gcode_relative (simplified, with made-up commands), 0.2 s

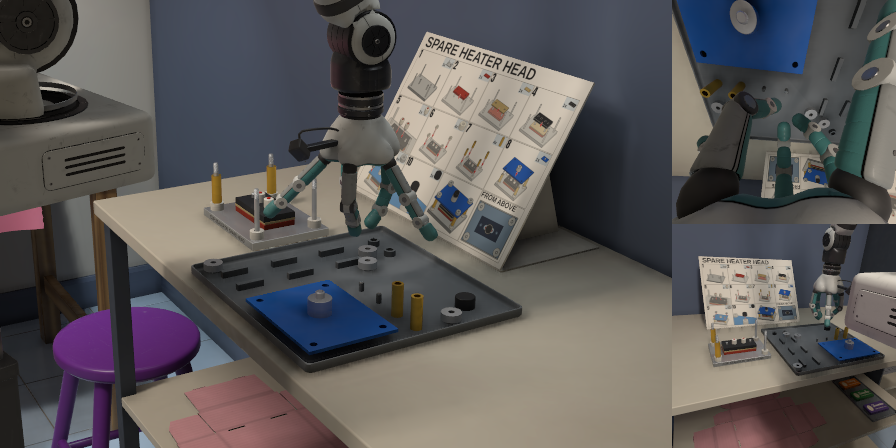R 484 -99 112, 1 0 -100, 86 51 1, 22, tips 0 -19 147, 113 -37 129, 11 15 147, -11 15 147, -105 -34 136. Base. Camera -484 -1125 645, 63 69 -36, 74 -67 1

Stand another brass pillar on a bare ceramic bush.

G91 G1 X-4.0 Y-42.6 Z-8.5
M100 (index) -1.1 0.4 0.2
